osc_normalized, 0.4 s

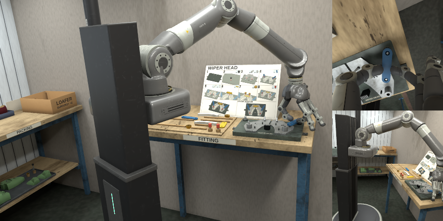R 697 -184 47, 1 -2 -100, -2 -100 2, 16, tips 0 -22 159, 30 109 170, 0 16 161, -30 95 176. Base. Camera -561 -864 523, 59 76 -27, 77 -63 -9

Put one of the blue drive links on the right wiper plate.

[0.003, 0.000, -0.049, 0.000, 0.000, 0.000, 0.99, 0.000, 0.000, 0.000, 0.000, 0.000, 0.000, 0.000, 0.000, 0.000, 0.000, 0.000, 0.000, 0.000, 0.000, 0.000]
